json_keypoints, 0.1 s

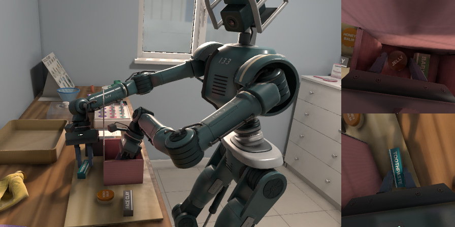R 574 -33 32, -9 38 -92, 97 -16 -16, 28. L 469 23 35, 45 10 -89, -3 -99 -13, 61. Base. Camera 534 935 545, -25 -92 -31, -97 24 7
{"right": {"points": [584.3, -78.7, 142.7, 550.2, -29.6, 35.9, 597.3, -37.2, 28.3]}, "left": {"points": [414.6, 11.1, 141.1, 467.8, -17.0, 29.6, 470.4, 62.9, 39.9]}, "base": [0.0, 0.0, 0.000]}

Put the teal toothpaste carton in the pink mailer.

{"right": {"points": [586.1, -81.0, 157.7, 554.9, -32.1, 50.5, 597.0, -39.3, 43.7]}, "left": {"points": [413.3, 11.6, 151.0, 466.4, -16.6, 39.7, 469.0, 63.3, 49.9]}, "base": [-0.1, -0.2, 0.000]}
